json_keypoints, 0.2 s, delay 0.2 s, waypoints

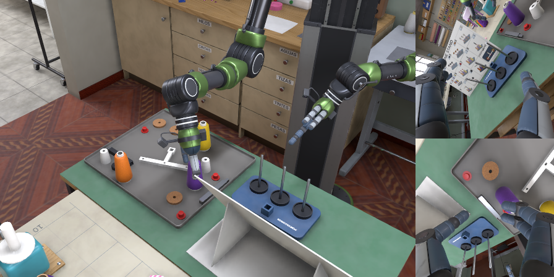R 607 -297 968, -5 3 -100, -82 -56 3, 54, tips 0 -36 137, 12 36 139, -12 35 138. L 377 -34 998, 87 -41 -28, -42 -30 -86, 126, tips 0 75 145, 12 -74 147, -12 -74 147. Base. Camera 1405 45 1787, -73 -27 -63, -35 94 0
{"right": {"points": [613.5, -300.2, 1087.4, 637.6, -275.7, 966.7, 576.6, -317.5, 968.7], "thumb": [0.0, -35.7, 137.2], "index": [11.5, 35.5, 138.6], "middle": [-11.5, 35.3, 138.3]}, "left": {"points": [272.6, 14.8, 1032.3, 346.1, -55.7, 935.6, 407.4, -12.3, 1060.9], "thumb": [0.0, 75.2, 145.4], "index": [11.5, -74.1, 146.5], "middle": [-11.5, -74.0, 146.6]}, "base": [0.0, 0.0, 0.000]}

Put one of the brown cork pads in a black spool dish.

{"right": {"points": [619.0, -357.0, 981.7, 653.2, -339.9, 861.6, 583.7, -372.8, 861.7], "thumb": [0.0, -37.7, 135.1], "index": [11.5, 36.4, 136.2], "middle": [-11.5, 36.1, 136.4]}, "left": {"points": [272.3, 15.1, 1032.4, 346.2, -55.2, 935.9, 407.2, -11.5, 1061.2], "middle": [-11.5, -74.1, 146.5]}, "base": [0.7, -0.2, 0.000]}
